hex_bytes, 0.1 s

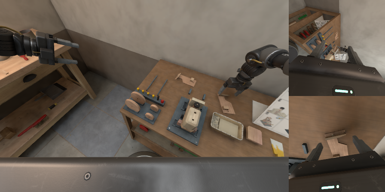R 569 578 427, -1 100 -5, 99 0 -14, 97. L -318 286 435, 75 51 43, 44 -86 25, 71. Base. Head 0 55. Camera 1408, 0 82 57, 100 0 0

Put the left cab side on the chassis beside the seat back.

8048018088008008001F58008008008008008005B2800800800800800
